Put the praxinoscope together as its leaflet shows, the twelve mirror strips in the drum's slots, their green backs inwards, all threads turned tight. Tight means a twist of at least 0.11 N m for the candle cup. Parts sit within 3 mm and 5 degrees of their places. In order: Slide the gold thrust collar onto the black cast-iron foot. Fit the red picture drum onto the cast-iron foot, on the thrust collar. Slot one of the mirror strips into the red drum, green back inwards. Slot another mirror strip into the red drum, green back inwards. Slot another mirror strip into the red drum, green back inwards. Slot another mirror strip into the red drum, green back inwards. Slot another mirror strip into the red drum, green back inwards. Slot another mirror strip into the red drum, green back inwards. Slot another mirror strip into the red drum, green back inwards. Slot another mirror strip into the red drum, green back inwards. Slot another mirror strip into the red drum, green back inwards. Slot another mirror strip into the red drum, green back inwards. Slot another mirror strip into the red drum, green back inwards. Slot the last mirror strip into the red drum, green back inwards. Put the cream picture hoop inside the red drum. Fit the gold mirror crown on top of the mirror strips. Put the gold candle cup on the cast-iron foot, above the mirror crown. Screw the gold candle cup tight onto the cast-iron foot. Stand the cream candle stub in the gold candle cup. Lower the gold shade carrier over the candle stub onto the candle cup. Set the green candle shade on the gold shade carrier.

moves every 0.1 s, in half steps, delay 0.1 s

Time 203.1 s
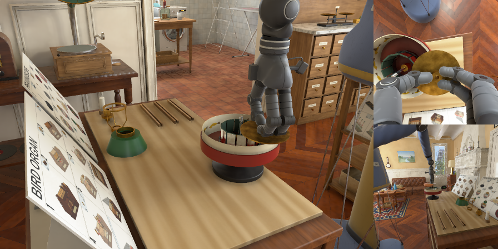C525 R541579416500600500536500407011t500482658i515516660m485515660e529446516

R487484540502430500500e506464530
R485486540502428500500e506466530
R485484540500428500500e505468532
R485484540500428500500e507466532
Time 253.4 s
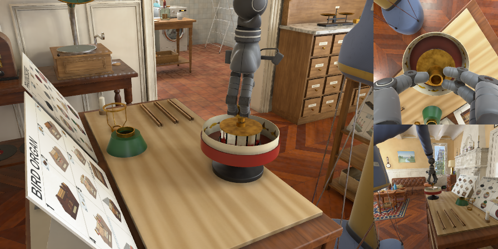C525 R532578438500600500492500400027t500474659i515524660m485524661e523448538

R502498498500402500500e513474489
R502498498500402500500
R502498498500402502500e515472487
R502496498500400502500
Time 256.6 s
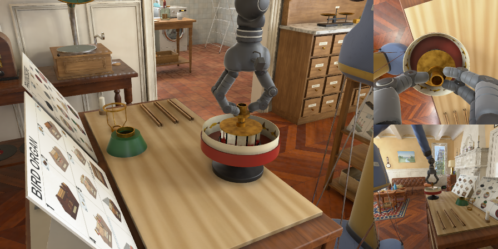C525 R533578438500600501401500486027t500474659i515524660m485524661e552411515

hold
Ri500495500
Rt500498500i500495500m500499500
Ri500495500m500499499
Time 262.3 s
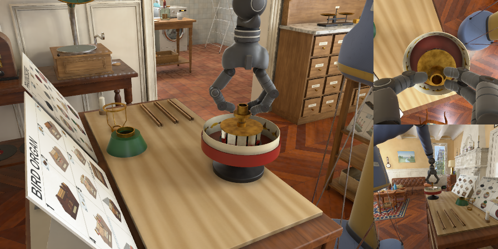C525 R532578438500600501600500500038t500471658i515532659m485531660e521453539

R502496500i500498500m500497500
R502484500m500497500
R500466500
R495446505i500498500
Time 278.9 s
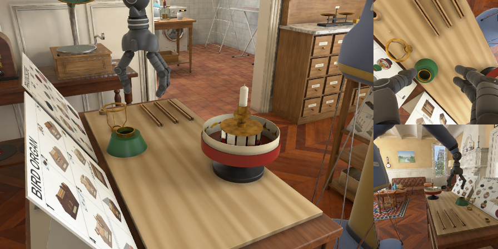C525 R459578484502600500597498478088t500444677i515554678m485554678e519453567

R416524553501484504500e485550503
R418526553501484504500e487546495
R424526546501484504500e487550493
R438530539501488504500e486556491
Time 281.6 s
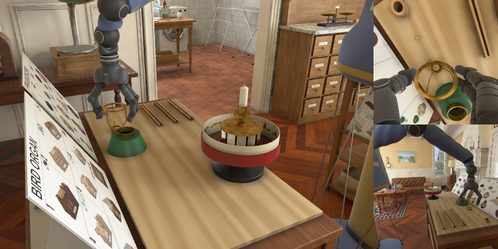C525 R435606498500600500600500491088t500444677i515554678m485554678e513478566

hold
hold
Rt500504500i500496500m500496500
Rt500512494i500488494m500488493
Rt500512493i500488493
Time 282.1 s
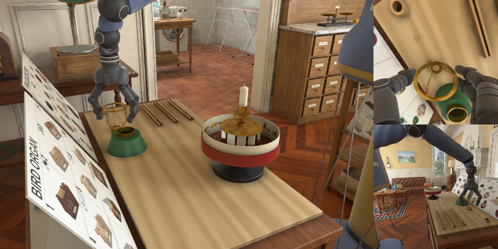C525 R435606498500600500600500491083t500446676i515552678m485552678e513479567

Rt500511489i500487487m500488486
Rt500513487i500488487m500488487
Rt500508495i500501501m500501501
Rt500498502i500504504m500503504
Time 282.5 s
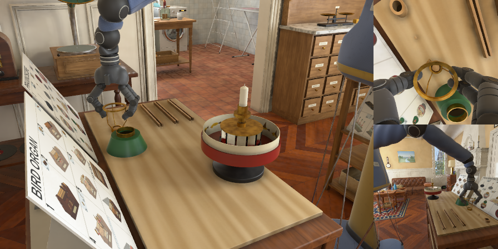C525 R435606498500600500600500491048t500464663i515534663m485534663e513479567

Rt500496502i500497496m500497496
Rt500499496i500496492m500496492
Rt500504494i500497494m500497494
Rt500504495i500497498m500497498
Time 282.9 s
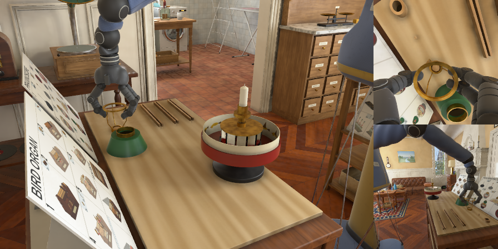C525 R435606498500600500600500491049t500463662i515534661m485534661e513479567

hold
hold
Rt500501500m500499500
Rt500498502
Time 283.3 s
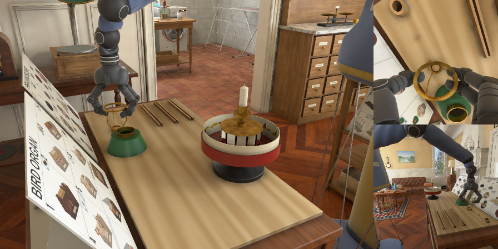C525 R435606498500600500600500491043t500466658i515531660m485531660e513479567

hold
Rt500502500
Rt500504499
hold
Rt500501499
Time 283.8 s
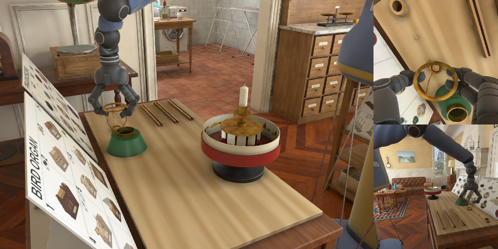C525 R435606498500600500600500491041t500468658i515531660m485531660e513479567

hold
R502494500
R502484498
R507468497
R521452488
R538440478
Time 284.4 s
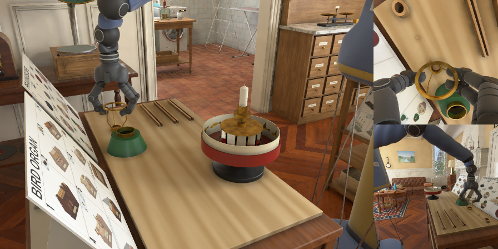C525 R436602498500600500600500491041t500468658i515531660m485531660e513475568

R557438464
R574444455
R581446451
R583448451t500500501e507468495
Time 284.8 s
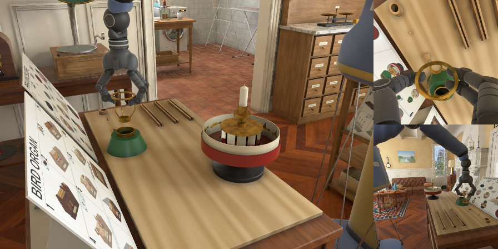C525 R448590490499600500600501491041t500468658i515531660m485531660e515467572

R583448449
R583448449
R581446449
R583448449
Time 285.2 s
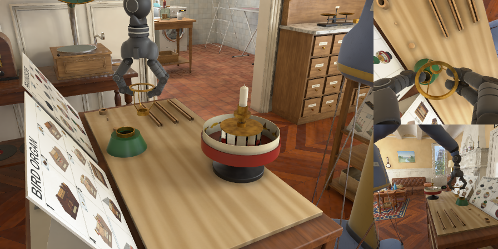C525 R466579479498600500600502491041t500467659i515531660m485531660e517460571

R583446449t500500499e508468481
R581446449e515444469
R581446449e518442465
R584448447e513460468
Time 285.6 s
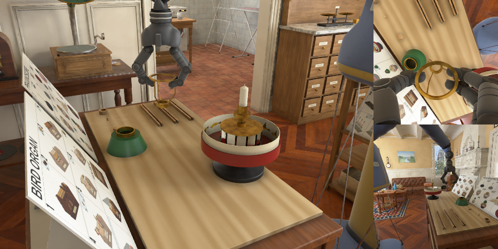C525 R483568469499600500600501491041t500467659i515531660m485531660e520449566

R583448449e510474474
R581446449e518456467
R581448451e525442461
R583448449e525448463
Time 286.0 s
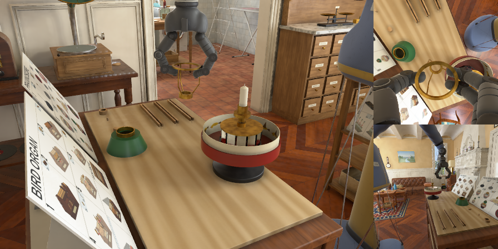C525 R500558458499600500600501491041t500467658i515531660m485531660e525438559

R583448449e518466467
R583448449e514476464
R581446451e516476467
R581450451e519470463
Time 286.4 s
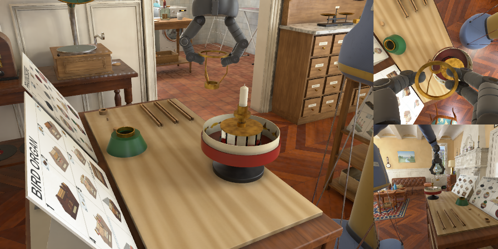C525 R520545446499600500600501491041t500467658i515531660m485531660e529430552

R576458454e532452460
R565468459498500498500e531456462
R543494475e513486478
R516516491
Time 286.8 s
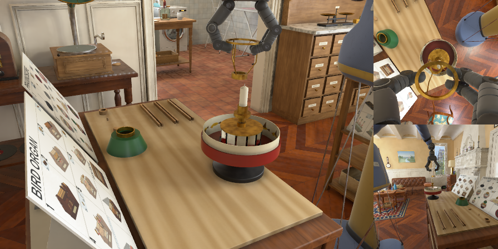C525 R533540438499600500600501491041t500467658i515531660m485531660e535422544

R502518500t500501500
hold
R502498498
hold
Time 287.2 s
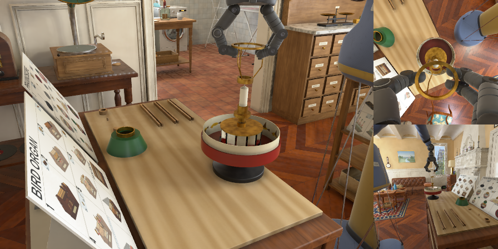C525 R533542438500600499600500491041t500468658i515531660m485531660e534423544

hold
hold
hold
hold
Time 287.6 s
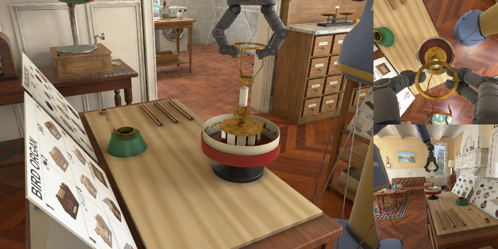C525 R533542438500600499600500491041t500468658i515531660m485531660e534424544

Rt500499500
hold
R504502499
R502514500
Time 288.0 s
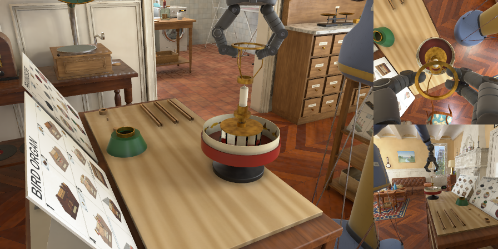C525 R533543438500600499600500491041t500467658i515531660m485531660e534424544

R502530500
R502544500
R502548498
R502546498
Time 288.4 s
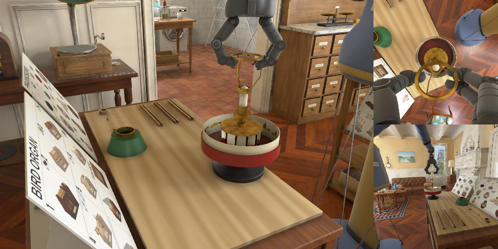C525 R532552438500600499600500491041t500467658i515531660m485531660e531429543

R504536499
R504526499e494514492
R504516499t500501501e495510493
R504516499e493514494
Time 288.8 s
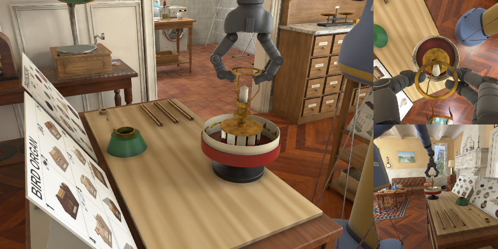C525 R533558438500600500600500491041t500467659i515531660m485531660e529432541

R502520498
R502522498
R502516498t500500499
R504506499
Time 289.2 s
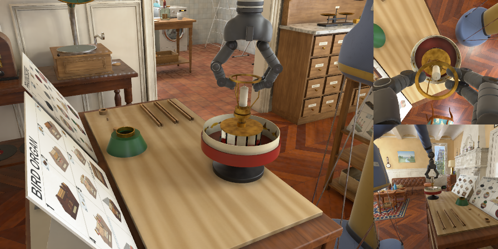C525 R533563438500600499600500491041t500468659i515531660m485531660e528435541

hold
hold
hold
hold
Rt500497502i500502502m500502502
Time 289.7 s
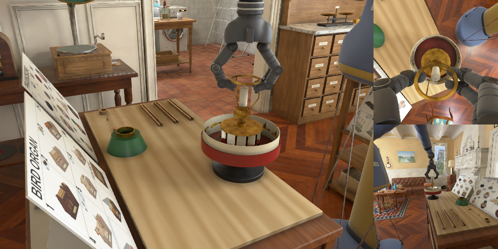C525 R533563438500600499600500491041t500468659i515531660m485531660e528436541

Rt500487511i500515512m500515512
Rt500469519i500536519m500536519
Rt500454516i500545515m500545515
Rt500460507i500537506m500537506
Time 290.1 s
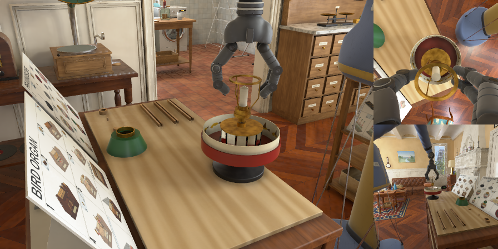C525 R533563438500600499600500491107t500437678i515566679m485566679e528436541

hold
Rt500491499
Rt500497499i500507498m500505499
Rt500497500i500505499m500505499
Rt500498500i500504499
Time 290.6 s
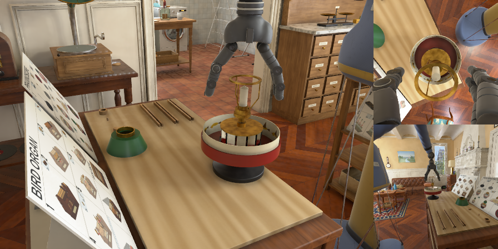C525 R533563438500600499600500491152t500413678i515588679m485587679e528436541

Rt500498500
R502490498t500508499i500491500m500491500
R502478498t500510499i500488500m500488500
R502456498t500509499i500489500m500489500
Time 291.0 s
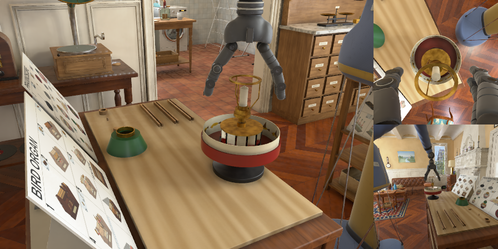C525 R533562438500600499600500491146t500415678i515584679m485584679e528434541

R504434499t500508499i500490499m500489499
R504414501t500506500i500489500m500489500e526452512
R502398500t500506500i500489500m500489500
R485404505t500506500i500488500m500488500
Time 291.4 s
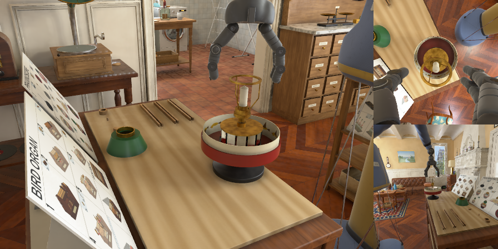C525 R533544438500600499600500491119t500426677i515568678m485568678e533424545

R456428515502500500500t500507500i500489500m500488500
R431470523t500507500i500489500m500488500
R418514527t500508500i500488500m500488500e489514514
R416546528t500509500i500488500m500489500e479530510
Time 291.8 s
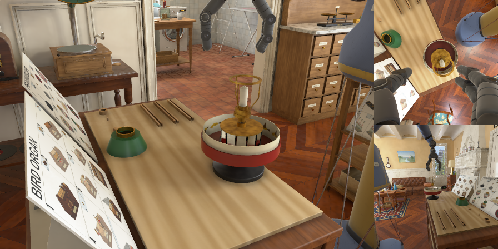C525 R522536442500600499600500491099t500434677i515557678m485555678e534422549

R418556527t500509500i500495500m500495500e475536509
R420556527t500509500i500495500m500496500
R420554529t500509500
R422556529t500509500
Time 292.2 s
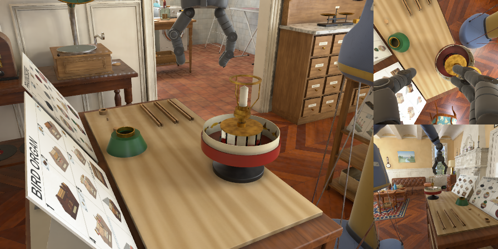C525 R503548448501600500600499491080t500445677i515548678m485547678e529430551

R420558529t500505499i500493499m500493499
R418556527i500499500m500499500e480542496
R418556527t500506499i500496500m500496500
R420556527t500501500i500503500m500503500
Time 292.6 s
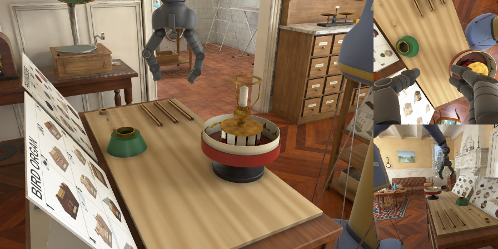C525 R484560455501600500600499491069t500452676i515543678m485543678e525438551

R420556529i500502500m500502500
R420556529e475560492
R420556529e472572496
R420558529e476570490
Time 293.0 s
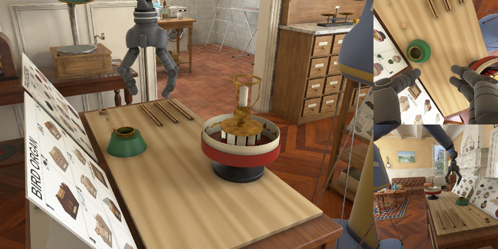C525 R464575462501600500600499491070t500453676i515545678m485545678e520450550

R422558527e480566481
R436560520501500504500e479576483
R458564513e479580485
R480560508
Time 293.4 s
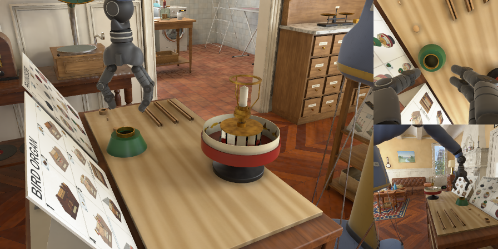C525 R451587467500600500600500491070t500453676i515545678m485545678e516465548

R493544503
R502524498
R505508497
hold
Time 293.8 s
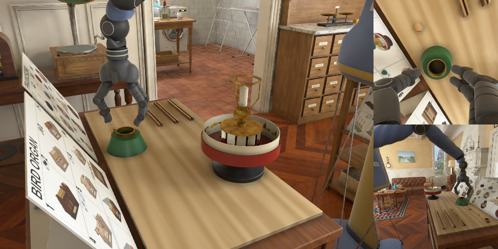C525 R449595467499600500600501491070t500453676i515545678m485545678e515469548

hold
hold
hold
R504506501
R504516501
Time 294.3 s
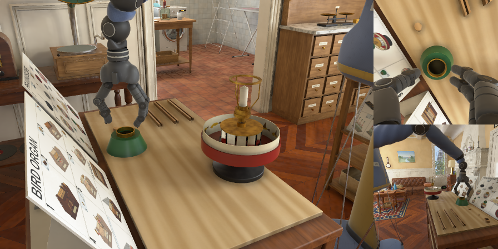C525 R449596467499600500600501491070t500453676i515545678m485545678e515470548

R504526501
R504528499
R504526499
R504520499
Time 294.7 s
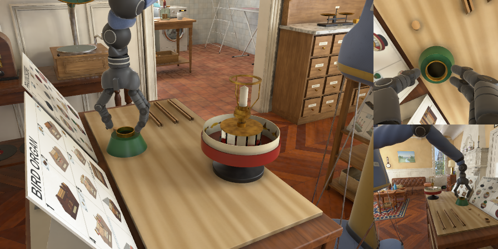C525 R449602467499600500600501491070t500453676i515545678m485545678e514474548

R504510501
hold
hold
hold
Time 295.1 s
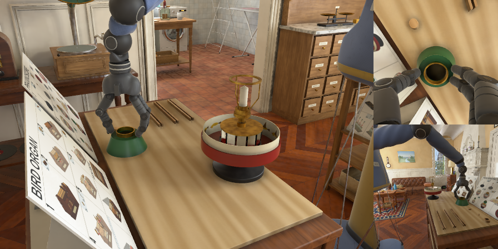C525 R449604468499600500600501491070t500453676i515545678m485545678e514475548

Rt500508500i500492500m500492500
Rt500512500i500488500m500488500
Rt500512500i500488500m500488500
Rt500501500i500500499m500501500
Rt500507498i500496499m500496499
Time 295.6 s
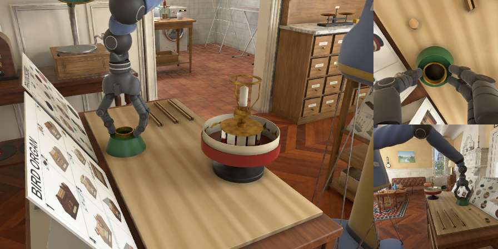C525 R449604468499600500600501491059t500458677i515540678m485540678e514475548

Rt500512497i500492498m500492498
Rt500516496i500489498m500488498
hold
R502490498
R502476498
R504450499
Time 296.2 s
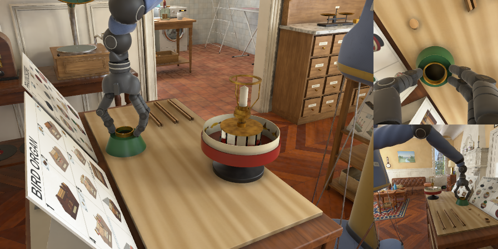C525 R449602468499600500600501491059t500458677i515540678m485540678e514474548

R504424499
R504404499e512448494
R505392497
R507386495
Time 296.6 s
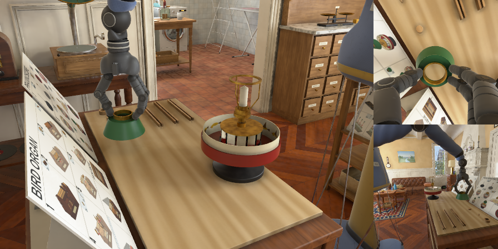C525 R449584468499600500600501491059t500459677i515540678m485540678e517462550

R513386495
R527392490
R547400484
R567414474e519450498
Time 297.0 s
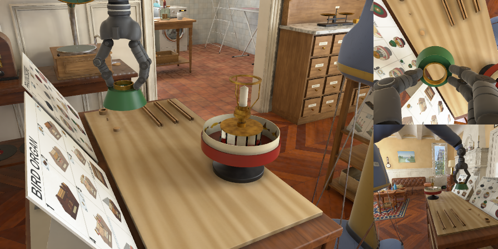C525 R455561466499600500600501491059t500459677i515540678m485540678e521449553

R585430470e518454500
R594442464
R599450463e520456494
R598454465e525446487
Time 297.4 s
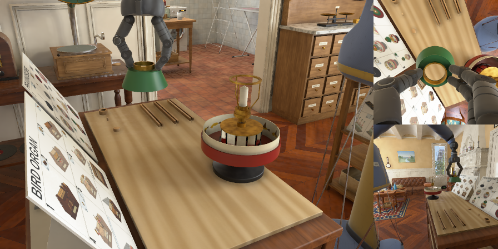C525 R476547458498600500600502491059t500459677i515540678m485540678e525437554

R601452463e523454489
R603452464e518468492
R601454463e519470490
R599454463e531450480
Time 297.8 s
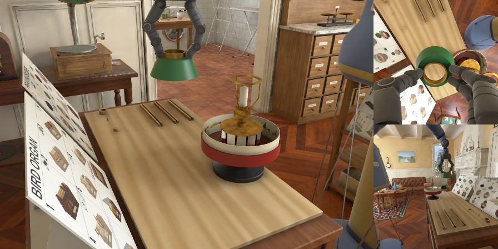C525 R494538452498600500600502491059t500459677i515540678m485540678e531427554

R601454461e534448477
R603452464e527462479
R601452463e520474482
R598458465e517478481
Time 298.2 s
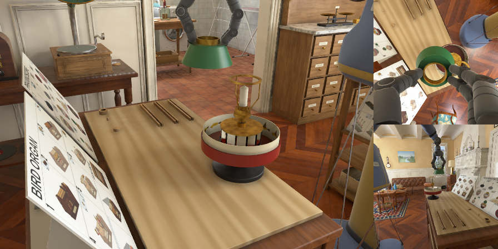C525 R515528444498600500600502491059t500459677i515540678m485540678e538417550

R596468464e514484476
R581496469e503500476
R552534479e486522478
R525554489e477534485
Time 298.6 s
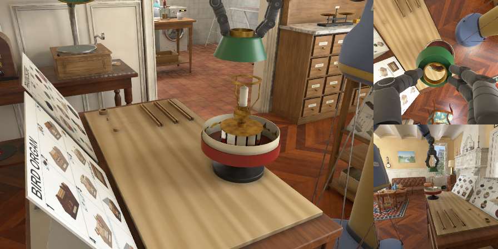C525 R532530438498600501600502491059t500459677i515540678m485541678e539415545

R510548494e479532491
R504528499e486520497
R506510499e492510500
hold
